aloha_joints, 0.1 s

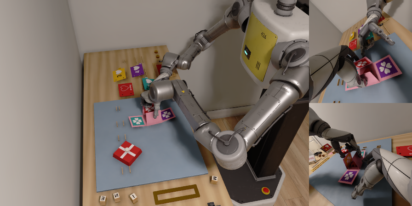R joints 11 43 -40 126 39 -37 68, 506 -66 45, -12 82 -57, 99 14 0, 73, tips 9 -10 133, 16 112 134, 7 47 80, -11 43 71. L joints 53 40 -63 114 61 -58 7, 571 5 62, 0 0 -100, -31 95 0, 38, tips 13 -14 134, 16 -89 135, 7 -47 80, -11 -44 72. Torso joints 710. Base. Camera 720 895 942, -13 -72 -68, -98 18 0
[0.933, 0.702, -1.093, 1.985, 1.070, -1.016, 0.117, 0.37, 0.013, -0.014, 0.134, 0.016, -0.089, 0.135, 0.007, -0.047, 0.080, -0.011, -0.044, 0.072, 0.191, 0.743, -0.702, 2.190, 0.685, -0.650, 1.182, 0.71, 0.009, -0.010, 0.133, 0.016, 0.112, 0.134, 0.007, 0.047, 0.080, -0.011, 0.043, 0.071, 0.710, 0.000, 0.000, 0.000]

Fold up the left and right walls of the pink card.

[0.928, 0.700, -1.094, 1.978, 1.070, -1.010, 0.111, 0.37, 0.012, -0.013, 0.134, 0.016, -0.087, 0.135, 0.007, -0.047, 0.079, -0.011, -0.044, 0.071, 0.225, 0.756, -0.707, 2.119, 0.769, -0.585, 1.149, 0.70, 0.008, -0.010, 0.132, 0.016, 0.112, 0.134, 0.006, 0.047, 0.080, -0.011, 0.044, 0.071, 0.710, 0.000, 0.000, 0.000]
